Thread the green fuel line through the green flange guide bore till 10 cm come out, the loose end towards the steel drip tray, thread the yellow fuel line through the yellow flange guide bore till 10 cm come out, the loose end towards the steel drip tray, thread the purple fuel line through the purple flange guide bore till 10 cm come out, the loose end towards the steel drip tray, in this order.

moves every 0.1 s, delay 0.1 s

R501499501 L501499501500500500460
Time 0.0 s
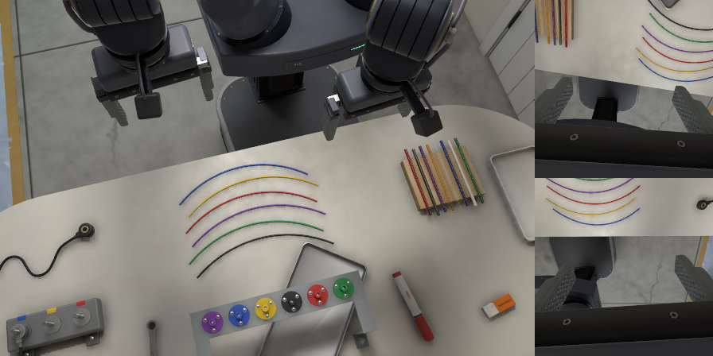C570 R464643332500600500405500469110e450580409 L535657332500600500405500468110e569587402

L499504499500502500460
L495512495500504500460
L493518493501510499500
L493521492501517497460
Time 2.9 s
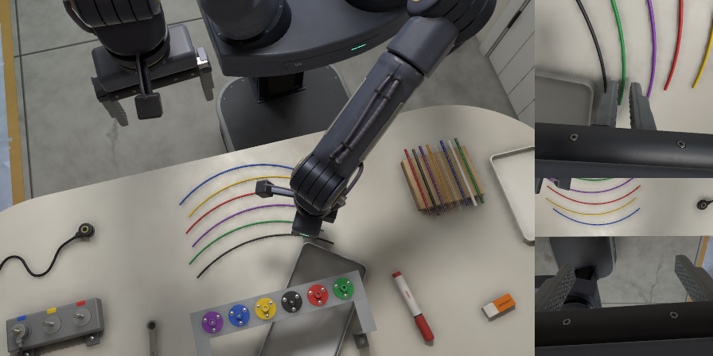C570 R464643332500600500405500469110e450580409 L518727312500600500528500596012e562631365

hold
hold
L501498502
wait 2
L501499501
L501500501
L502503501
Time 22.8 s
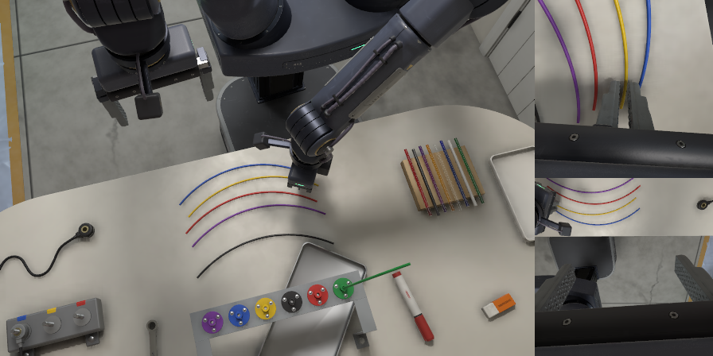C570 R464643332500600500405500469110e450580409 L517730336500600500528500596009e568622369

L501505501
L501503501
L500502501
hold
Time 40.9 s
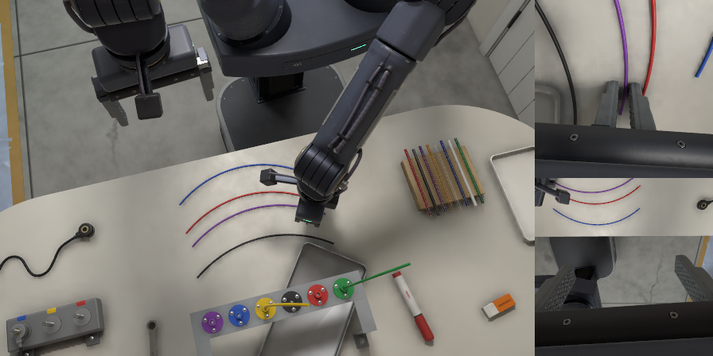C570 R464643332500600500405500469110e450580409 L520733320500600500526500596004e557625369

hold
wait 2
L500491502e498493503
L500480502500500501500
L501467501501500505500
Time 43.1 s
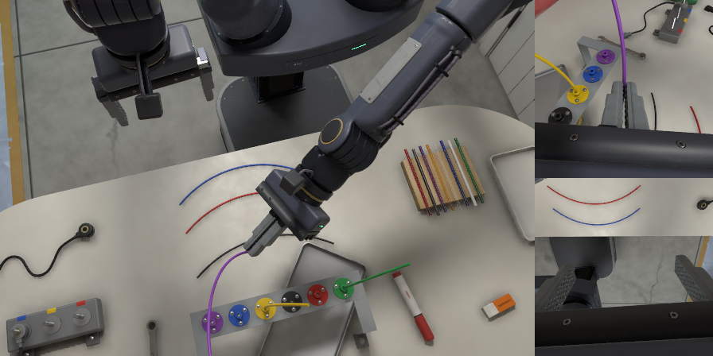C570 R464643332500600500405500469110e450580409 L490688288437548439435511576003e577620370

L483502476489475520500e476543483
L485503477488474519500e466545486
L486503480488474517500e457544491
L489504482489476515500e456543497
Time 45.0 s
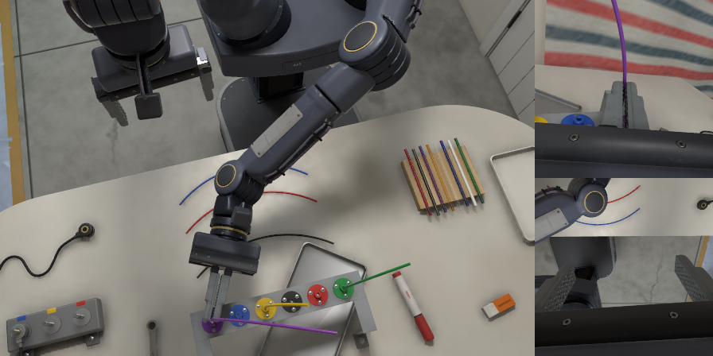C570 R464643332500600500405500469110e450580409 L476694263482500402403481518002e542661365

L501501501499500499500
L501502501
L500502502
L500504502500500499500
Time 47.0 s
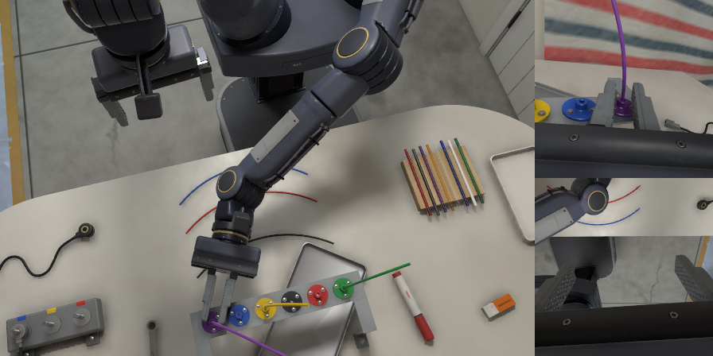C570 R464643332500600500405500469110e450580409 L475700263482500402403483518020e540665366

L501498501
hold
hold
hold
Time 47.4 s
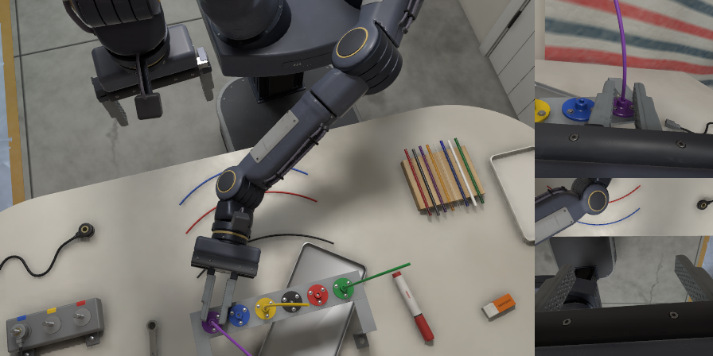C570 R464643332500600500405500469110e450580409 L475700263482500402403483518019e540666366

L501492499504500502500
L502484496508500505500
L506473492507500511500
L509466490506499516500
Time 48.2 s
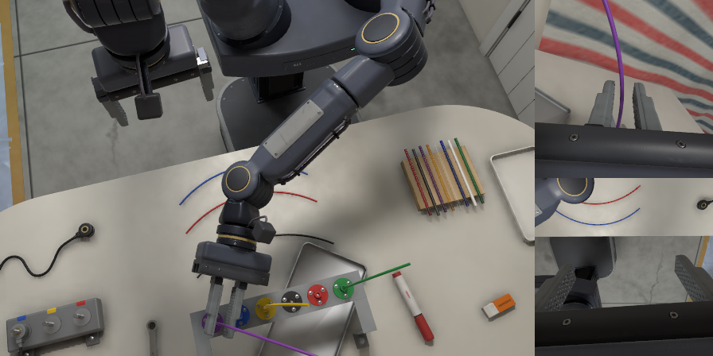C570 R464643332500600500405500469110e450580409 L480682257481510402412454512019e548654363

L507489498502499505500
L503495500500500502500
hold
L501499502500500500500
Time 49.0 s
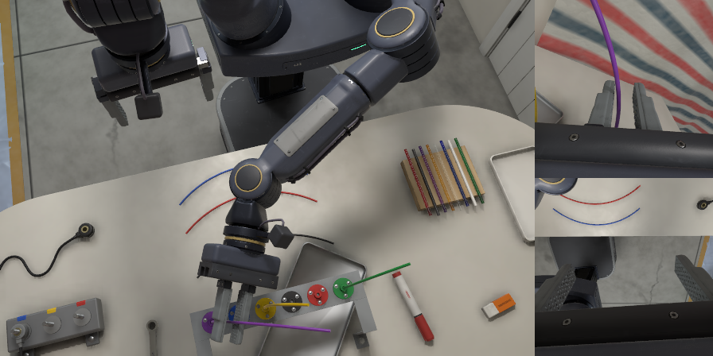C570 R464643332500600500405500469110e450580409 L483677255481512402417445509019e551651363

hold
hold
hold
hold
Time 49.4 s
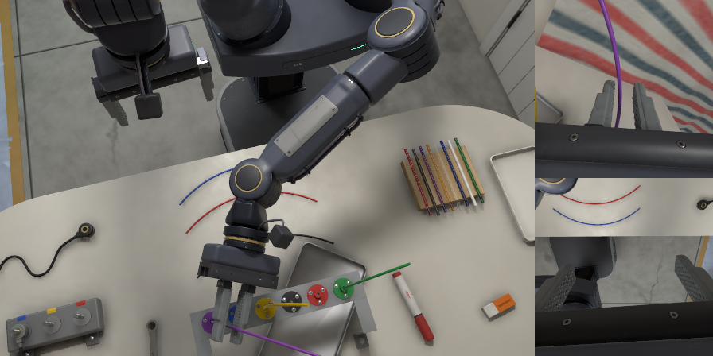C570 R464643332500600500405500469110e450580409 L483677255481512402417445509019e551651363

L500499501500500500480
hold
hold
hold
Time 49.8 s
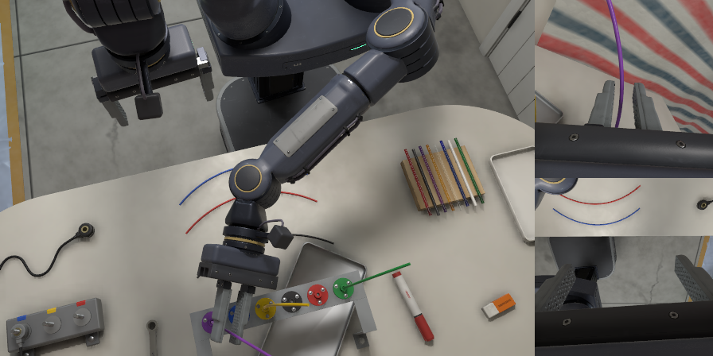C570 R464643332500600500405500469110e450580409 L483677255481512402417445509019e551651363

hold
hold
hold
hold
L498503503498500497500
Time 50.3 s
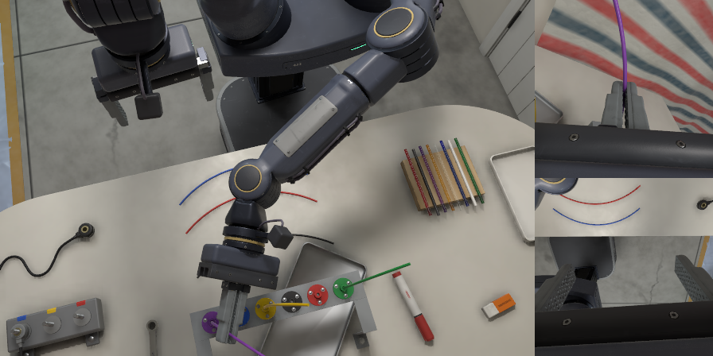C570 R464643332500600500405500469110e450580409 L483677255481512402417445509003e551651363

L494509505496500493500
L490514507494500490500
L490517508493500488500
L490520508493500486500
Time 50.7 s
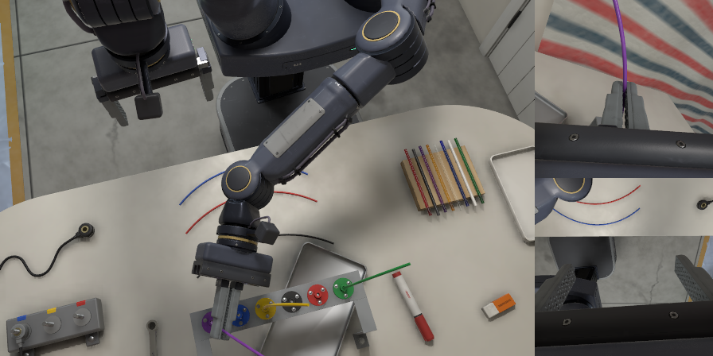C570 R464643332500600500405500469110e450580409 L480682257482508402411456512003e547653364

L492520506493500487500
L493521506493500487500
L494521506493500487500
L496518505494500489500
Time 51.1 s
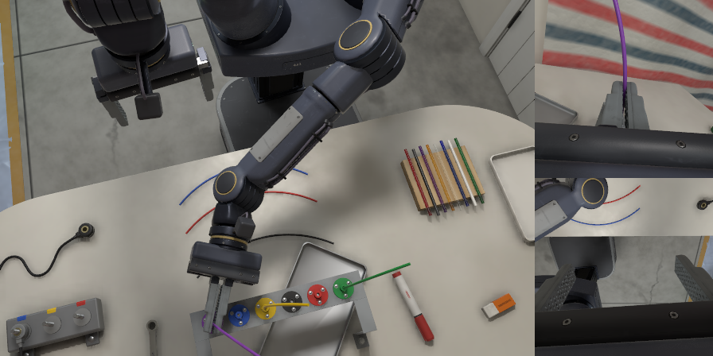C570 R464643332500600500405500469110e450580409 L476692259483501401404476516003e540661366

L497514503495500492500
L499510502497500494500
L500508502498500496500
L500504502498500497500
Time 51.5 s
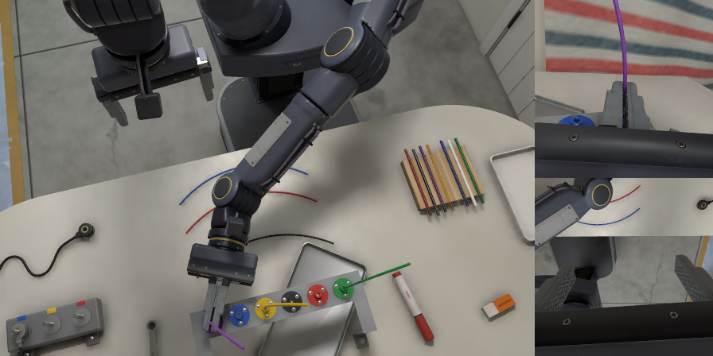C570 R464643332500600500405500469110e450580409 L475698260483496402402489517003e536668368

L500504502
hold
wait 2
L501501502500500500510
L501501502500500500509
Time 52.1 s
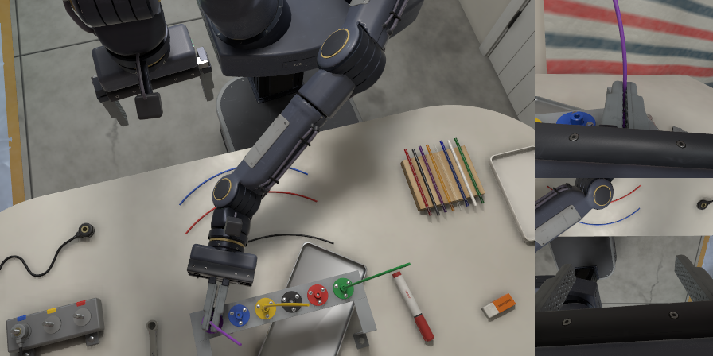C570 R464643332500600500405500469110e450580409 L474699260483495402402491517003e535670369

hold
L501500501
hold
hold
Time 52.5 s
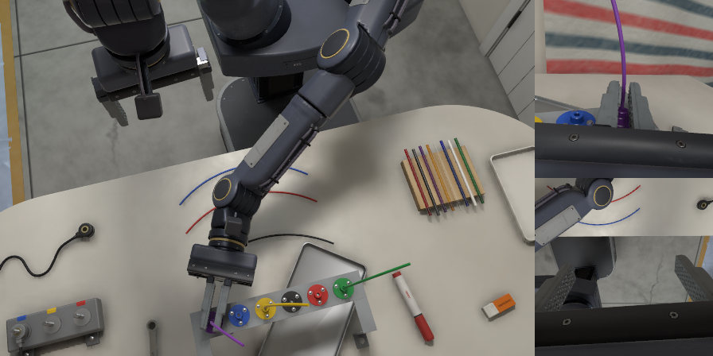C570 R464643332500600500405500469110e450580409 L474699260483495402402491518012e535670369

hold
hold
hold
hold
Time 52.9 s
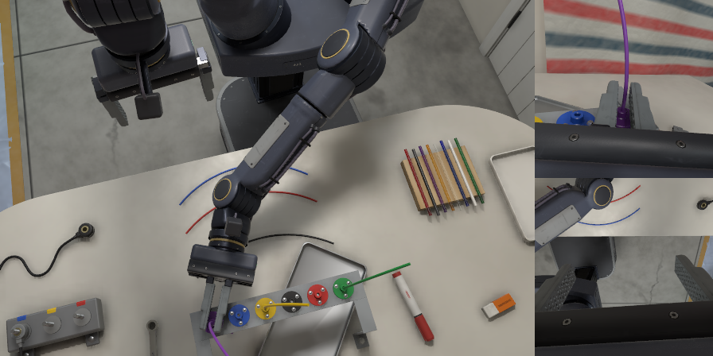C570 R464643332500600500405500469110e450580409 L475699260483495402402491517012e535670369

L501499503
L502499510
L503499518e517486492
Re500500499 L505497528503499500500
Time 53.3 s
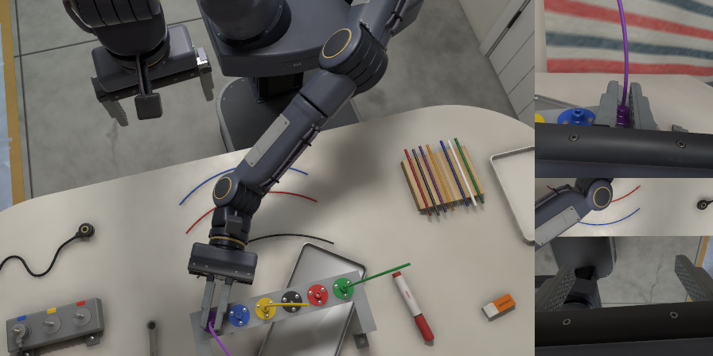C570 R464643332500600500405500469110e450580409 L475699261483495402402491517012e536668368

L505496536507498500500
L505493539513496499500
L504495537518494499500
L503493532521492499500
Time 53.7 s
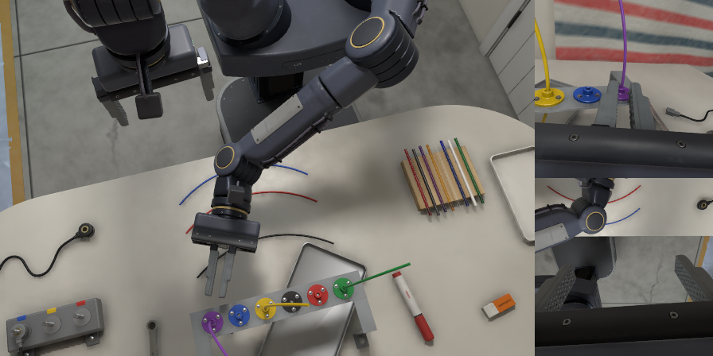C570 R464643332500600500405500469110e450580409 L477698275486506401401490514012e545655364

L501493529522492499500
L500493525522493499500e504483502
L501494522522493499500
L502494521522492499500
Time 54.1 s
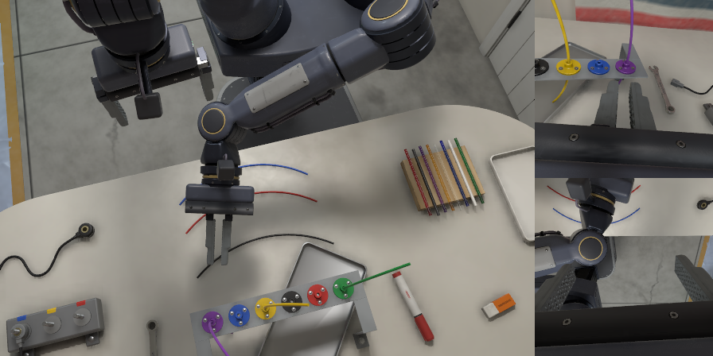C570 R464643332500600500405500469110e450580409 L477696287496536407401490500012e548644365

L500494520522493499500
L499495516520494500500
L500496510512496500500
hold
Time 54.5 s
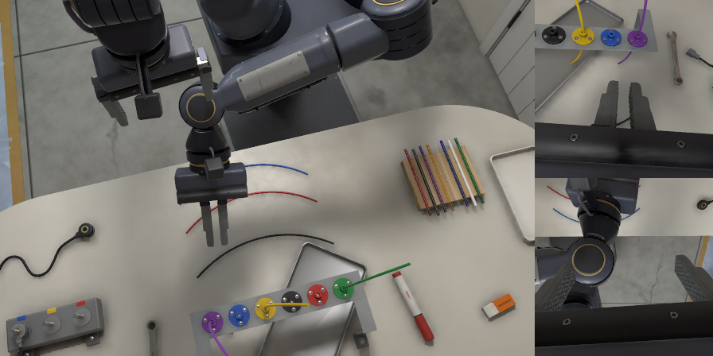C570 R464643332500600500405500469110e450580409 L477694295506564423401493487012e546641366

hold
L501499501500500500500
hold
hold
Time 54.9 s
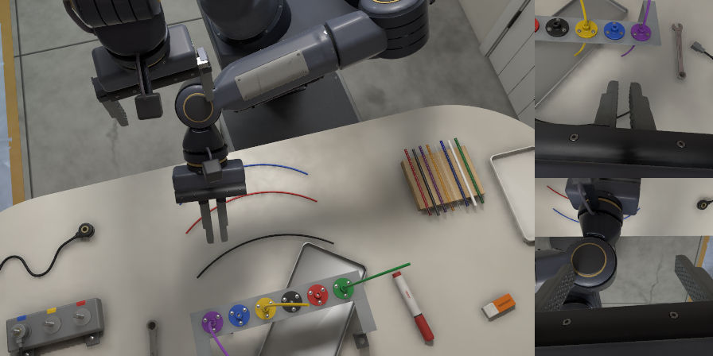C570 R464643332500600500405500469110e450580409 L477693296507567426401494485012e546640366

hold
hold
hold
hold
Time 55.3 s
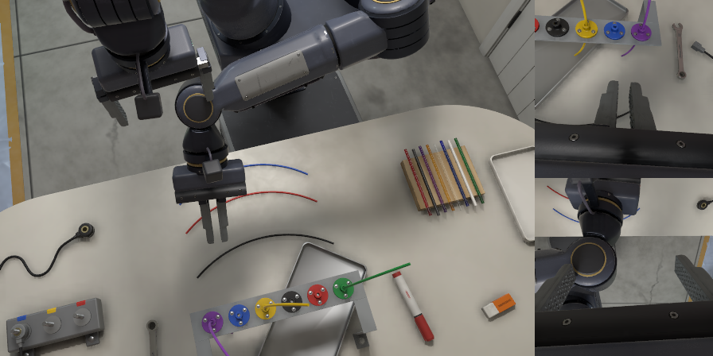C570 R464643332500600500405500469110e450580409 L477693296507567426401494485012e546640366

hold
hold
hold
hold
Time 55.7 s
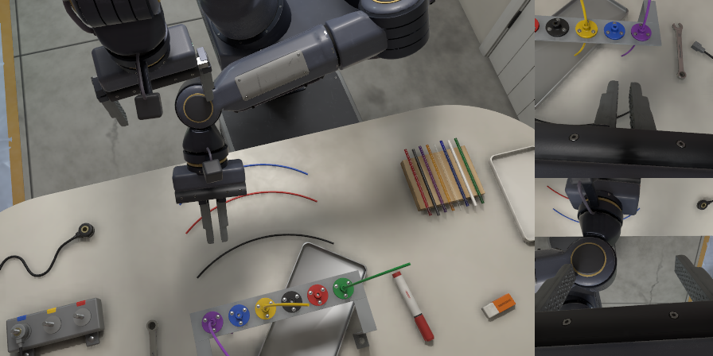C570 R464643332500600500405500469110e450580409 L477693296507567426401494485012e546640366

done
